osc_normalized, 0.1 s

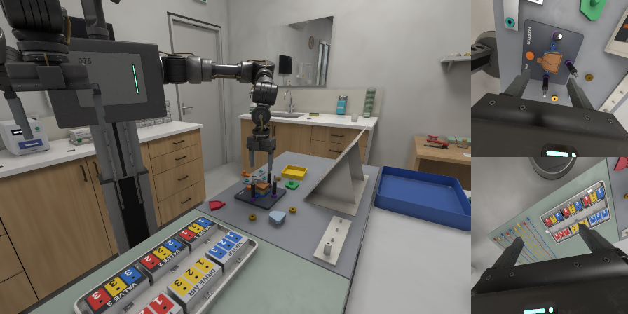R 459 -140 387, 0 0 -100, 0 100 0, 110. L 410 441 137, 0 0 -100, 96 28 0, 73. Camera 1003 -117 465, -76 55 -33, 60 80 -3

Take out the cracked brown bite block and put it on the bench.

[0.000, 0.000, 0.000, 0.000, 0.000, 0.000, -1.00, -0.009, 0.005, -0.005, 0.000, 0.000, 0.000, -0.33]
